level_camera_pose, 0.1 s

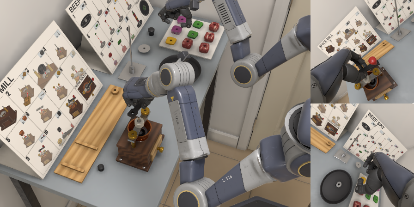R 63 915 1100, 0 100 0, -93 0 38, 22, tips 16 21 106, 17 73 108, 6 44 74, -10 40 66, -21 39 59. L -51 925 764, -3 100 5, 87 5 -49, 10, tips 15 -35 124, 24 -59 125, 7 -60 125, -10 -42 56, -22 -42 51. Base. Camera 1127, -1 77 64, 100 1 0
R516729525500600500407500538022t500500500i500500500m500500500r500500500l500500500 L487731441497600505587505451010t500500500i500500500m500500500r500500500l500500500 B500500500

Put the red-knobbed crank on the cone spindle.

R516729525500600500407500538023i501500500m500500499r500500499l500500499 L491734442497600505586505449000t501489496i499506498m500504498
